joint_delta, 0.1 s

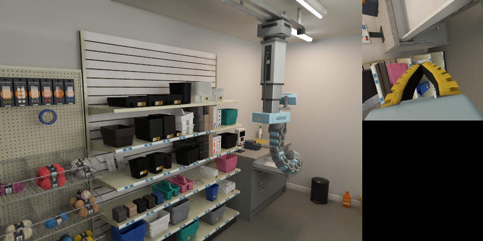R joints -6 0 19 33 82 -29 30, 468 251 192, 7 76 -64, 27 -63 -72, 0. Torso joints 337. Base. Camera -1853 -1469 1051, 50 86 -13, 86 -51 -1

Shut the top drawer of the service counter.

R500500501500499500501501 B545512455
